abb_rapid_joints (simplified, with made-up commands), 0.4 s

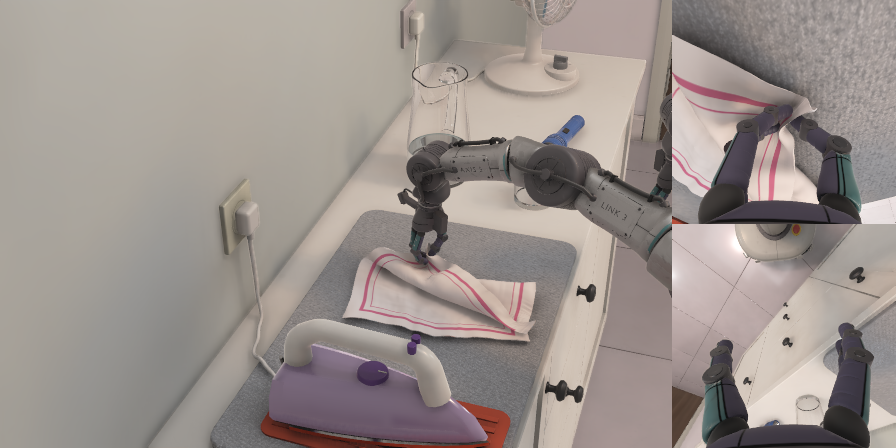R joints 142 -5 50 100 -32 -55 -25, 274 26 934, 0 0 -100, 0 100 0, 83, tips 0 -50 96, 8 49 97, -8 49 97. L joints 104 12 -33 38 31 -67 69, 454 348 853, 6 2 -100, 18 -98 -1, 2, tips 0 10 94, 8 1 96, -8 -8 94. Torso joints 258. Camera -718 970 1760, 78 -31 -54, -39 -92 -4
T_ROB_R: MoveAbsJ [141.6,-4.8,50.5,100.1,-32.4,-54.8,-24.8], v10, fine, tool0;
T_ROB_R: g_MoveTo 83.2;
T_ROB_R: Set_thumb [0.0,-49.8,96.1];
T_ROB_R: Set_index [7.6,49.0,96.9];
T_ROB_R: Set_middle [-7.6,49.0,96.9];
T_ROB_L: MoveAbsJ [104.1,11.6,-32.5,37.6,31.3,-67.3,69.3], v10, fine, tool0;
T_ROB_L: g_MoveTo 2.1;
T_ROB_L: Set_thumb [0.0,10.2,94.4];
T_ROB_L: Set_index [7.6,1.4,95.9];
T_ROB_L: Set_middle [-7.6,-7.7,94.2];
Set_torso [258.2];

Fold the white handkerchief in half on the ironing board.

T_ROB_L: MoveAbsJ [114.5,17.8,-32.2,45.7,34.5,-68.0,70.3], v150, fine, tool0;
T_ROB_L: g_MoveTo 0.0;
T_ROB_L: Set_thumb [0.0,2.4,91.8];
T_ROB_L: Set_index [7.6,10.1,92.1];
T_ROB_L: Set_middle [-7.6,-5.9,94.3];
